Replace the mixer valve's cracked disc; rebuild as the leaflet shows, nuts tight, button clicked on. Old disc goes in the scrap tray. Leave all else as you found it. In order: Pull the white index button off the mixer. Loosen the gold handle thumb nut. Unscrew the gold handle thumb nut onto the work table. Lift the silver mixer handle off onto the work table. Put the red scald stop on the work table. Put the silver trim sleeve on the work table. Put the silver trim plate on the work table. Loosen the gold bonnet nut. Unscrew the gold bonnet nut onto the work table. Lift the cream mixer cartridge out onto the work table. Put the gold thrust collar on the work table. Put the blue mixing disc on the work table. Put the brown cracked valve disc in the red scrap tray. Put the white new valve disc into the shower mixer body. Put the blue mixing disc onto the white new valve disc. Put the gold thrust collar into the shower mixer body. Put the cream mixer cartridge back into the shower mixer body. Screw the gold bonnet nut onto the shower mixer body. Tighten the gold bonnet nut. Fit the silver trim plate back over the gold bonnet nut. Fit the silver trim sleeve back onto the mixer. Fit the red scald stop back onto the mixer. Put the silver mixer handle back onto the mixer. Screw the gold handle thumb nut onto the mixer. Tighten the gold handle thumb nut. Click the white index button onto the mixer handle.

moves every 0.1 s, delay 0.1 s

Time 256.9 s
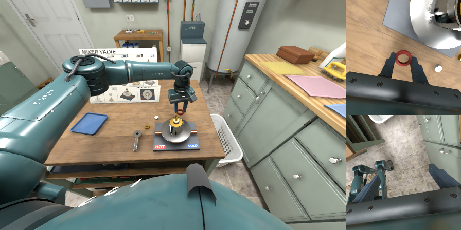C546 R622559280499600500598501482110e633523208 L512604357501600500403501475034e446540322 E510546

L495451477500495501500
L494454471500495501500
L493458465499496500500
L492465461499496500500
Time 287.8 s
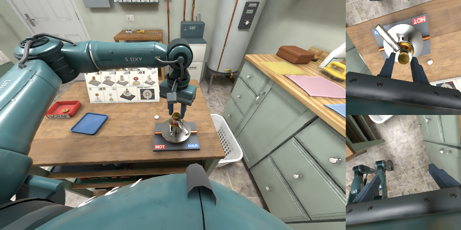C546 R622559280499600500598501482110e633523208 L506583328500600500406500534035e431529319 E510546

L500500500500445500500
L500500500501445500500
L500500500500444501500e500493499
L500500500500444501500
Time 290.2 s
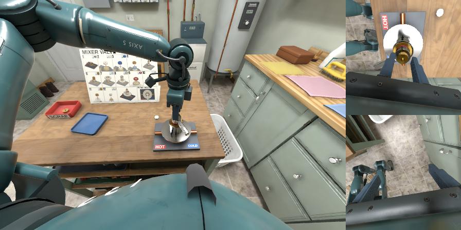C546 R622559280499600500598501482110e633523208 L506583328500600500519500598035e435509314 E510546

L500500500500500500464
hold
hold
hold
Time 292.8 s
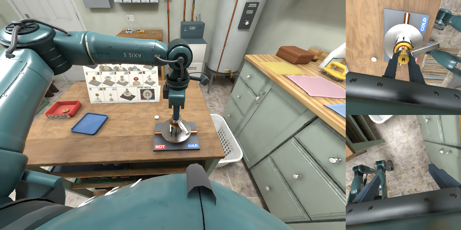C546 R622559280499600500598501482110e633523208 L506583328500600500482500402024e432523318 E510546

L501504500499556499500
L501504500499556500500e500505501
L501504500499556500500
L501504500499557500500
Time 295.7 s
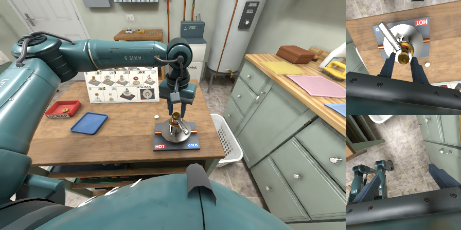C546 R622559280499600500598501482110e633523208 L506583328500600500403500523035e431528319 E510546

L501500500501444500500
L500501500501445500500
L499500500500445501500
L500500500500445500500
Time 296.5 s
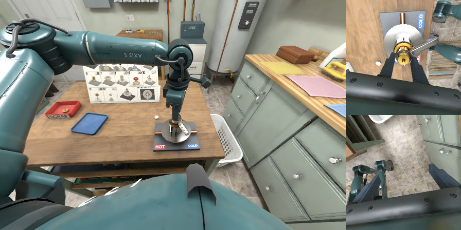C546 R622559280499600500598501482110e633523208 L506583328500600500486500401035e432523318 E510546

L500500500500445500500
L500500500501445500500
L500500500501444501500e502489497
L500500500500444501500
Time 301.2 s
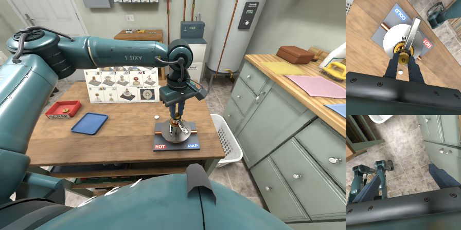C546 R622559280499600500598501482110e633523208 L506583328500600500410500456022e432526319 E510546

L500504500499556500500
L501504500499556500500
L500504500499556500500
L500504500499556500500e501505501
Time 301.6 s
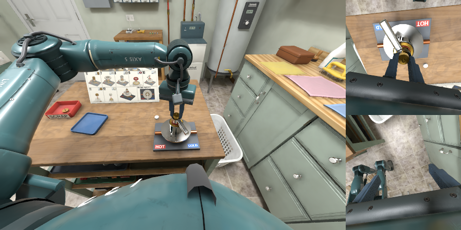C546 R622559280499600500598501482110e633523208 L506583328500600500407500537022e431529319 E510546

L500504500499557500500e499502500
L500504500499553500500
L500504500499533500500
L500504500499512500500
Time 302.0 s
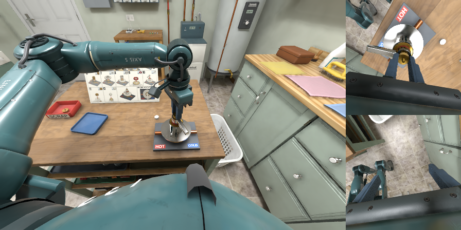C546 R622559280499600500598501482110e633523208 L506583328500600500464500593022e431530320 E510546

hold
hold
L500502500
L500500500500501500513
hold
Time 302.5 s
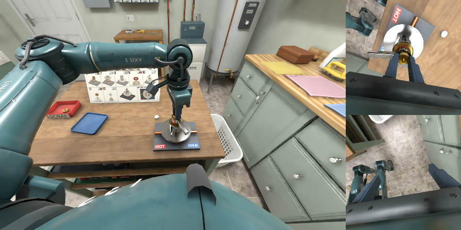C546 R622559280499600500598501482110e633523208 L506583328500600500473500596022e431530320 E510546

hold
hold
L500500500499496500500
L500500500500476500500
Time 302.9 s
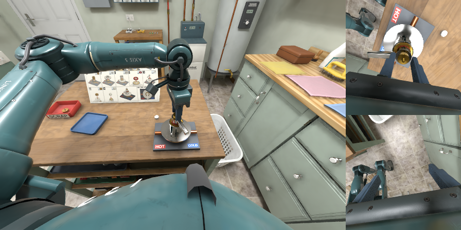C546 R622559280499600500598501482110e633523208 L506583328500600500474500597035e431530319 E510546

L500500500500456500500
L500500500500447501500
L500500500500445501500
L500500500501444501500e500492499
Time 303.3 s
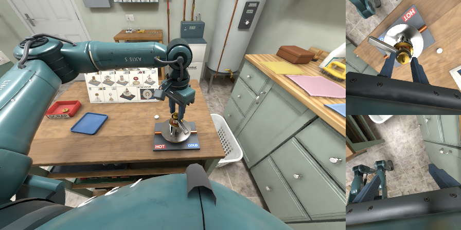C546 R622559280499600500598501482110e633523208 L506583328500600500435500576035e431529319 E510546

L500500500501444500500
L500500500500445500500
L500501500500445500500
L500500500500444500500
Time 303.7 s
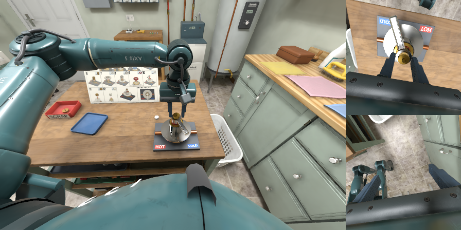C546 R622559280499600500598501482110e633523208 L506583328500600500400500493035e431527319 E510546

L500500500500444501500e501493499
L500500500500445501500
L500500500501445500500
L500500500501445500500e500492498
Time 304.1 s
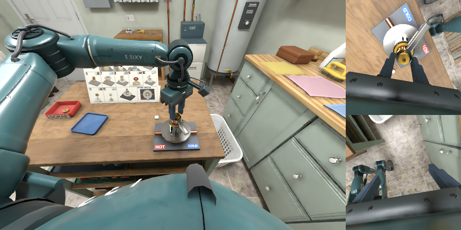C546 R622559280499600500598501482110e633523208 L506583328500600500439499421035e432525319 E510546

L500500500500444501500
L500499500500444501500
L500500500501445500500
L500500500501445500500e501492498
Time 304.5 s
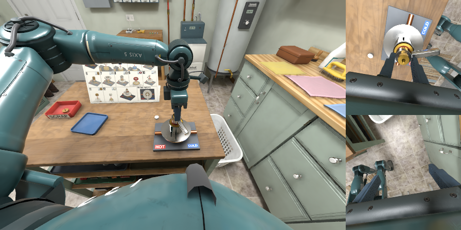C546 R622559280499600500598501482110e633523208 L506583328500600499517500402035e432522318 E510546

L500500500500444500500
L500500500500444501500
L500500500500445501500e503489497
L500500500501445500500
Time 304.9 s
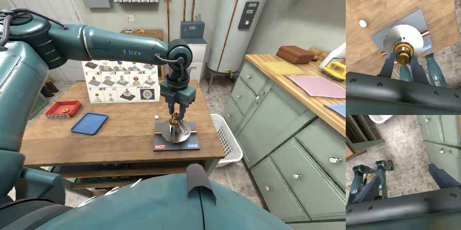C546 R622559280499600500598501482110e633523208 L506583328500600500585500447035e432518317 E510546

L500500500501444500500
L500500500500444501500
L500500500500445501500
L500500500500445500500
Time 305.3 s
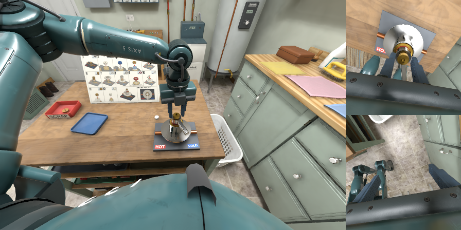C546 R622559280499600500598501482110e633523208 L506583328500600500596500527035e433514316 E510546

L500500499500445500500e503487495
L500500500500444501500
L500499500500448501500
L500500500500468500500
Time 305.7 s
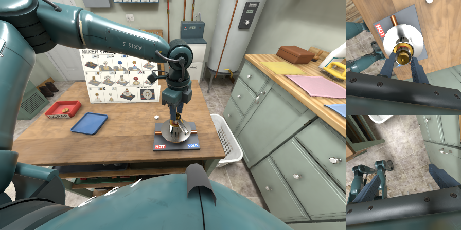C546 R622559280499600500598501482110e633523208 L506583328500600500545500589035e435509314 E510546

L500500500500489500500
hold
L500500500500500500464
hold
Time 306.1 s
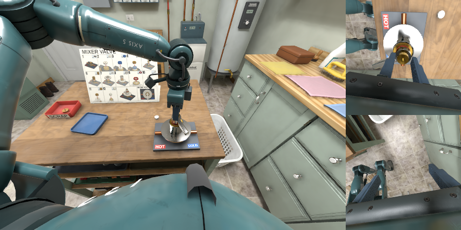C546 R622559280499600500598501482110e633523208 L506583328500600500517500599035e435507313 E510546

hold
hold
hold
hold
hold
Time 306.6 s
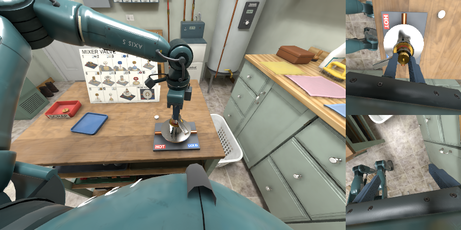C546 R622559280499600500598501482110e633523208 L506583328500600500517500598025e435507313 E510546

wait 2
L500503501
L500506501501504500500
L500507501500522500500
L500507501500543500500
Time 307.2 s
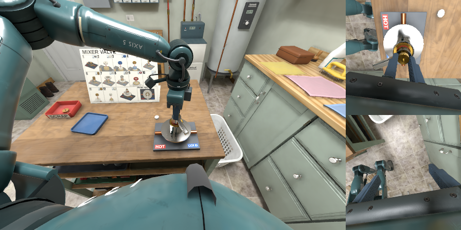C546 R622559280499600500598501482110e633523208 L506583328500600500524500597024e435508314 E510546

L500507501500552500500
L500507501499554500500
L500507501499555499500
L500507501499555499500
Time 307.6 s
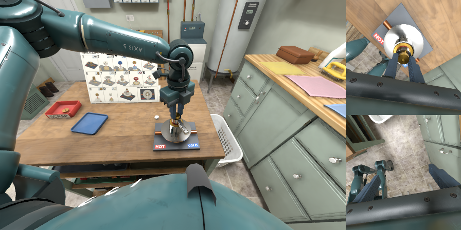C546 R622559280499600500598501482110e633523208 L506583328500600500584500554024e434512315 E510546

L500507501500554500500e499511504
L500507501500554500500e499508503
L500507501499555499500e499510503
L500507501499555499500e498511503
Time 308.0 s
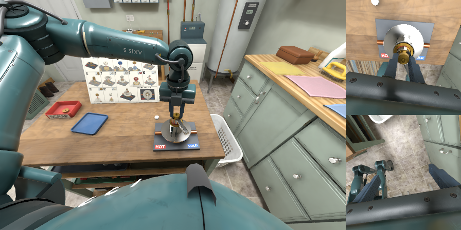C546 R622559280499600500598501482110e633523208 L506584328500600500597500477024e433516317 E510546

L501507501499554499500
L501507501500554500500
L501507501499555499500
L500507500499553499500
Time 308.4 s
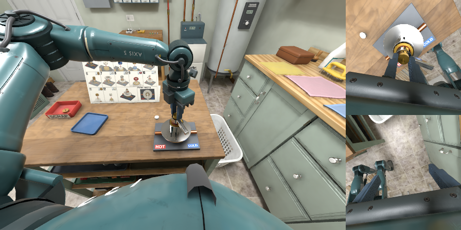C546 R622559280499600500598501482110e633523208 L506583328500600500550501414024e433519318 E510546

L499507498499540499500
L498507495499529500500
L497507495499534500500e497503500
L498507496499544500500
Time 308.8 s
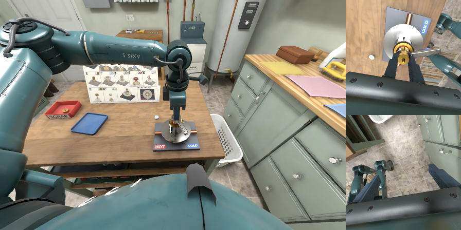C546 R622559280499600500598501482110e633523208 L506583328501600501496501400024e431522318 E510546

L498507497499548501500
L498507497498549501500
L498507496498550501500
L498507497498547501500
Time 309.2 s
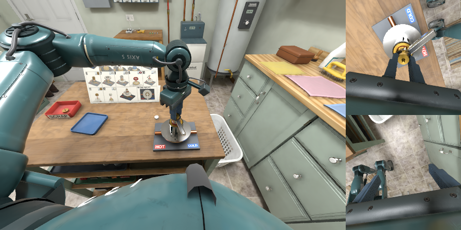C546 R622559280499600500598501482110e633523208 L506583328501600501432501427024e430524318 E510546

L499507499498530501500
L501507501
L501507502
hold
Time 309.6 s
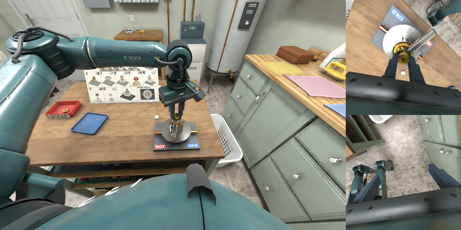C546 R622559280499600500598501482110e633523208 L506583328500600500411500455024e431526319 E510546

L500507501500501500500
hold
L500506501
L501503501
L501501501500498500500
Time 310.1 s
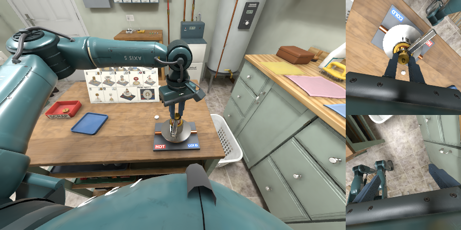C546 R622559280499600500598501482110e633523208 L506583328500600500411500455024e431526319 E510546

L501500501500491500500
L500500501500484500500e500494499
L500500501500488500500
hold
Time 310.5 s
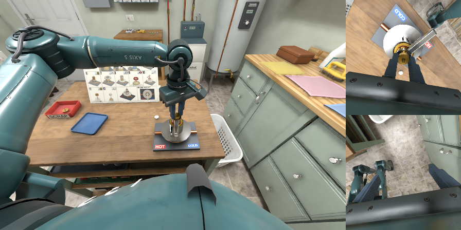C546 R622559280499600500598501482110e633523208 L506583328500600500417500445024e431525319 E510546

hold
L500500500500500500518
hold
L500500500
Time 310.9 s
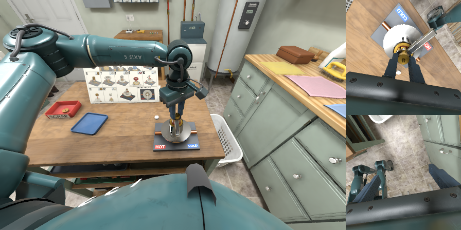C546 R622559280499600500598501482110e633523208 L506584328500600500419500441028e431525319 E510546

hold
hold
hold
L500494500
L498490502500500500497
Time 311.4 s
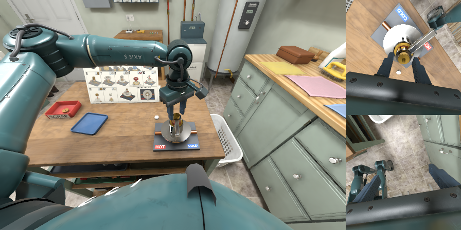C546 R622559280499600500598501482110e633523208 L506583328500600500419500442042e431525319 E510546

L489495512500501500500
L480505524500502500500
L474519531500502500500
L472530532500502500500
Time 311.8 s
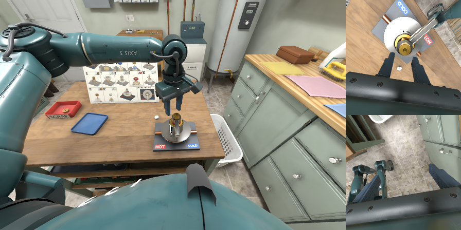C546 R622559280499600500598501482110e633523208 L501582334500600500418500443039e428525318 E510546

L472536531500502500500
L473537531500502500500
L475538530500502500500
L476536528501502500500
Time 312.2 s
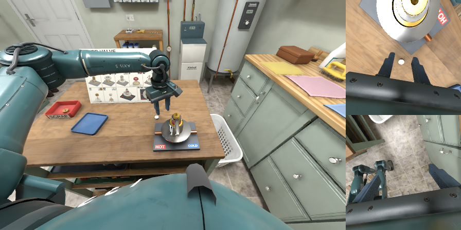C546 R622559280499600500598501482110e633523208 L490596347500600499416500445039e421533317 E510546

L481528522501502500500
L487518515501502500500
L494509507
L498503502500501500500
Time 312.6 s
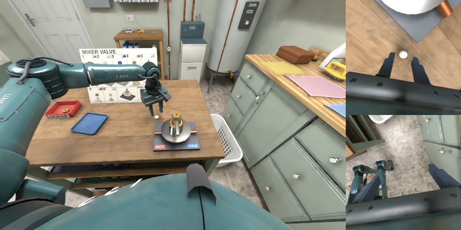C546 R622559280499600500598501482110e633523208 L481609357500600500415500448039e419540317 E510546

hold
hold
L501513500
L500526500
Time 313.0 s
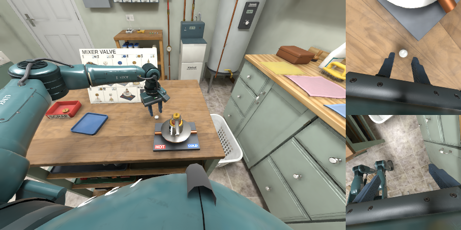C546 R622559280499600500598501482110e633523208 L481610358500600500414500449039e419540317 E510546

L500523499500499500500
L500510500
hold
hold
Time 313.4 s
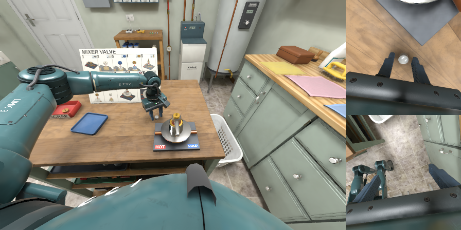C546 R622559280499600500598501482110e633523208 L481618358500600500415500448039e420544317 E510546

L500500500500500500461
hold
hold
hold
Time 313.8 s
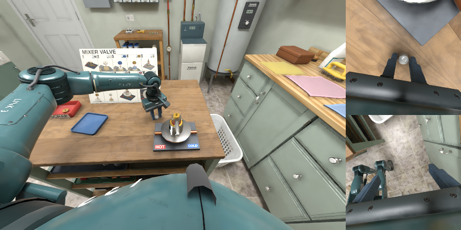C546 R622559280499600500598501482110e633523208 L481618358500600500415500448024e420544317 E510546

hold
hold
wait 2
L500496500
L500490499
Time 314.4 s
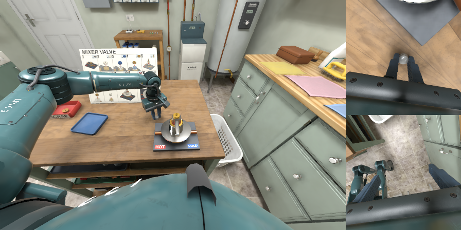C546 R622559280499600500598501482110e633523208 L481618358500600500415500448020e420544317 E510546

L502475498e497485500
L505460495e498477499
L508452490
L512451485
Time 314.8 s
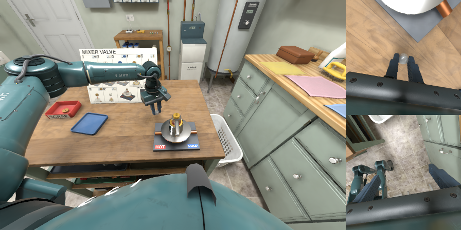C546 R622559280499600500598501482110e633523208 L482604356500600500415500448020e419538317 E510546

L517453481
L521456476
L524461472
L527466469
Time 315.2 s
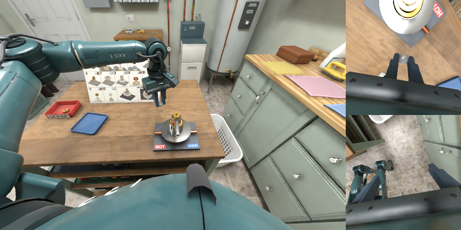C546 R622559280499600500598501482110e633523208 L490584347500600500415500448020e421529316 E510546

L530474466
L531483465
L526493470e518490502
L518501479
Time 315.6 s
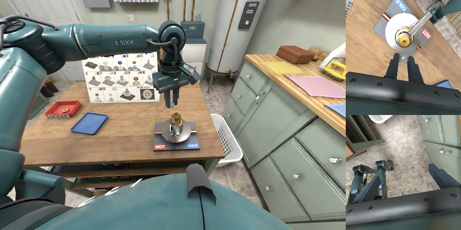C546 R622559280499600500598501482110e633523208 L503574332500600500415500448020e428522317 E510546

L509502489
L503501497500500500500
hold
hold
L500504501
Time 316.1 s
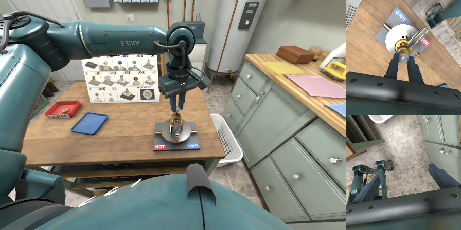C546 R622559280499600500598501482110e633523208 L506575328500600500415500448020e432520318 E510546

L499508501
L499511500
L500511500
L500507500
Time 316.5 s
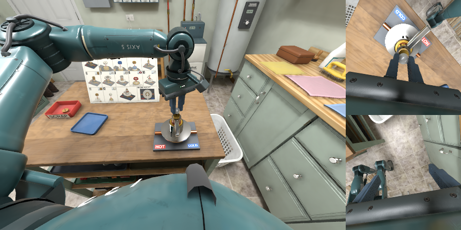C546 R622559280499600500598501482110e633523208 L506578328500600500415500448020e432522318 E510546

hold
hold
L500500500
hold
L500504500
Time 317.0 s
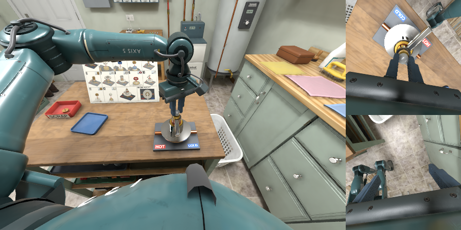C546 R622559280499600500598501482110e633523208 L506580328500600500415500448020e432523318 E510546

L500508500
hold
hold
hold
